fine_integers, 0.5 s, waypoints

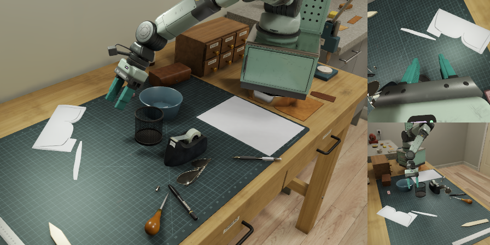R 503 -441 133, 46 -33 -82, -59 -81 -1, 49. Camera 1450 27 754, -81 -21 -55, -30 95 7
50264,-44084,13329,27031,-8926,8459,4939

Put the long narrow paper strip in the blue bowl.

64083,-49325,6206,26600,-7066,10594,4939
